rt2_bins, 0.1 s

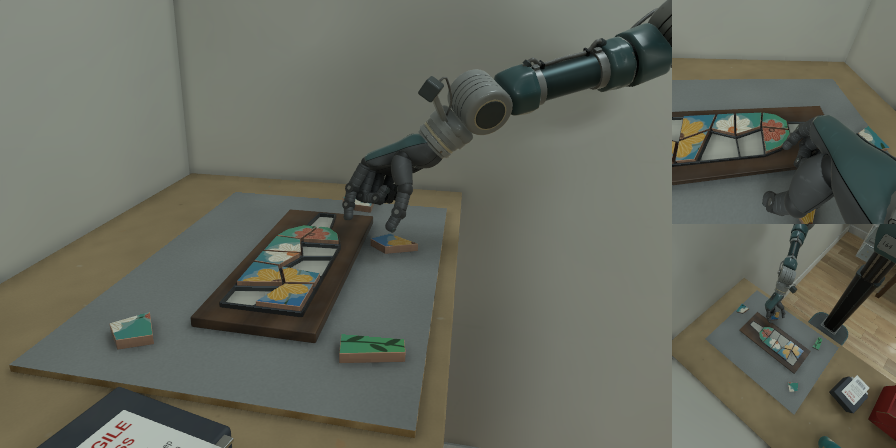R 426 -250 70, 19 46 -87, 91 -42 -1, 40, tips 15 9 124, 15 84 126, 6 44 74, -10 40 66, -21 39 60. Base. Camera 276 502 354, 24 -90 -36, -97 -26 0

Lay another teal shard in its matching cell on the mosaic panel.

0 122 121 126 130 125 103 148 128 128 128 128 128 128 128 128 128 128 128 128 128 128 128 128 128 128
